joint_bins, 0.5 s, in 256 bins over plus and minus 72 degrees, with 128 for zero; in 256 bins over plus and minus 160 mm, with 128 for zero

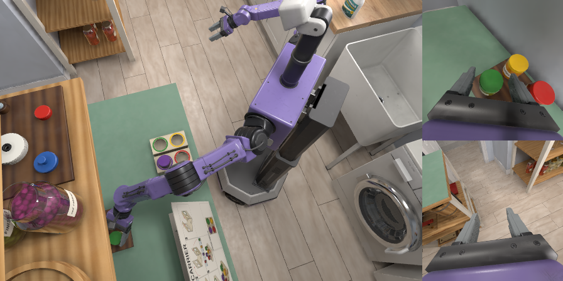R joints 47 87 112 112 82 24 -16, 547 -334 910, 68 40 -62, 51 -86 0, 60. L joints 136 58 -18 79 54 53 111, 376 785 878, -5 77 -64, 100 7 0, 74. Torso joints 753. Base. Camera 41 633 2039, 16 -34 -93, -87 -49 3

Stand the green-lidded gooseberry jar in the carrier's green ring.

128 128 128 128 128 128 128 162 119 131 135 124 126 126 130 179 128 128 128 128
